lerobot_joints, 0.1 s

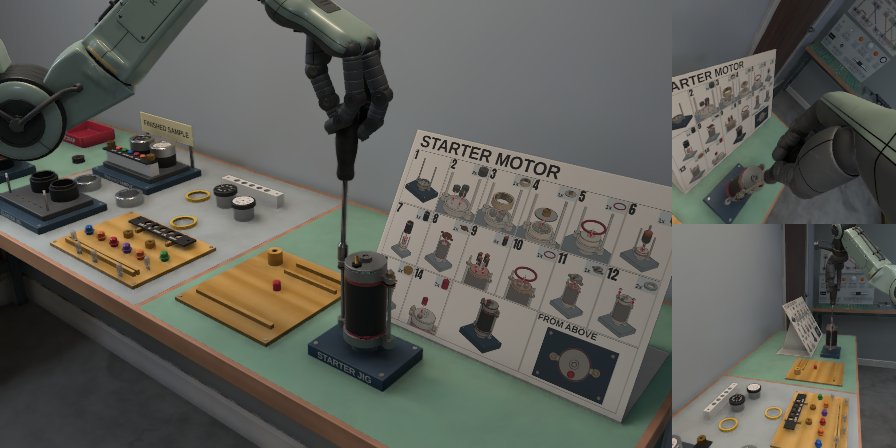R joints -20 30 105 -24 -104 29, 675 147 332, 0 1 -100, 93 -36 0, 9, tips 20 54 145, 28 73 151, 8 93 153, -16 62 142. Torso joints 829. Base. Camera 764 -689 580, -10 90 -42, 99 11 -1
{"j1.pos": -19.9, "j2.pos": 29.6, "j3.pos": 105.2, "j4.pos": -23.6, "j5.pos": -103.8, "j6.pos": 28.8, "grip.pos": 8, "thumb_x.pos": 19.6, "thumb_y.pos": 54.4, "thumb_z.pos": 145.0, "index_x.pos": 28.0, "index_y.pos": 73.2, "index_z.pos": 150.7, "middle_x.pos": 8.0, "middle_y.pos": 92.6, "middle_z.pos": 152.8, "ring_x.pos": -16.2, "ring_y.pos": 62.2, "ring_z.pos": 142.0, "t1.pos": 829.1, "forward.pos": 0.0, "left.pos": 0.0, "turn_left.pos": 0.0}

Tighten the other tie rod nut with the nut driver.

{"j1.pos": -22.3, "j2.pos": 32.1, "j3.pos": 100.0, "j4.pos": -31.6, "j5.pos": -107.0, "j6.pos": 40.7, "grip.pos": 0, "thumb_x.pos": 19.7, "thumb_y.pos": 60.0, "thumb_z.pos": 143.0, "index_x.pos": 28.0, "index_y.pos": 71.6, "index_z.pos": 150.7, "middle_x.pos": 5.8, "middle_y.pos": 78.9, "middle_z.pos": 149.2, "ring_x.pos": -15.7, "ring_y.pos": 63.7, "ring_z.pos": 144.0, "t1.pos": 829.0, "forward.pos": 0.1, "left.pos": 0.0, "turn_left.pos": 0.0}
